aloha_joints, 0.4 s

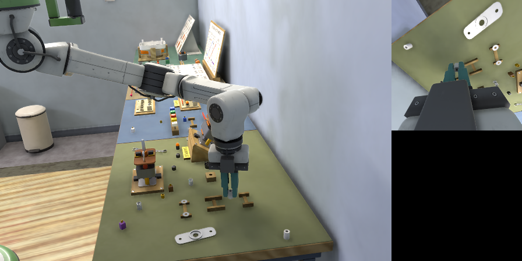R joints -19 67 82 76 -66 -92 51, 831 -216 90, 1 0 -100, -96 29 -1, 12. Torso joints 434. Base. Camera 688 -992 608, 8 91 -40, 99 -11 -6
[-0.323, 1.176, 1.428, 1.335, -1.143, -1.599, 0.893, 0.13, 0.434, 0.000, 0.000, 0.000]

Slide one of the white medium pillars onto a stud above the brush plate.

[-0.567, 1.168, 1.453, 1.725, -1.181, -1.735, 0.510, 0.00, 0.434, 0.000, 0.000, 0.000]
